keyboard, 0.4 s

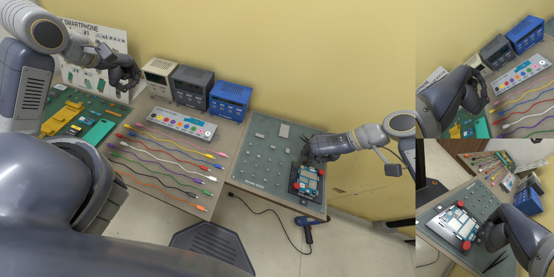R 347 513 252, -1 100 0, -98 -1 22, 0, tips 21 44 80, 17 48 125, 6 44 74, -10 40 66, -22 39 60. L -230 331 407, 0 100 0, -38 0 -93, 0, tips 17 -41 104, 20 -53 106, 6 -45 61, -10 -43 54, -22 -42 50. Base. Camera 566, 0 83 56, 100 0 0

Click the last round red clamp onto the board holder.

R> a10 r2 s3 e5 L> thumb 4 -19 -12 index 4 17 -13 middle 0 1 7 ring 0 1 5 little 1 2 4
